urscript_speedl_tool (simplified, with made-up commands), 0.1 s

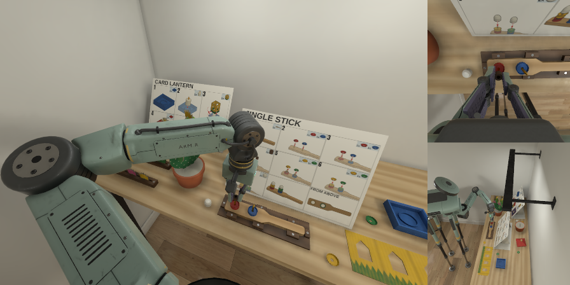R 71 462 316, 0 100 0, 91 0 -40, 14. Base. Camera 545, 0 62 78, 100 0 0

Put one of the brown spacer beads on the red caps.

speedl(in_tool([-0.001, -0.001, 0.027, 0.00, 0.00, 0.00]), a=5)
rq_move(246)
set_base([0.000, 0.000, 0.00])
